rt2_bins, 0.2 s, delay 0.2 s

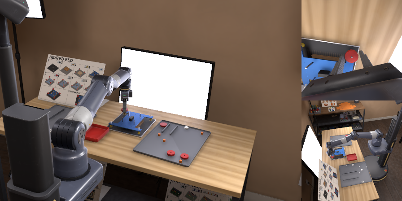R 747 82 50, 0 0 -100, 90 43 0, 48. Base. Camera -966 -744 976, 85 33 -42, 37 -93 3

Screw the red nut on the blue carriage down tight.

0 128 128 128 130 129 210 144 128 128 128
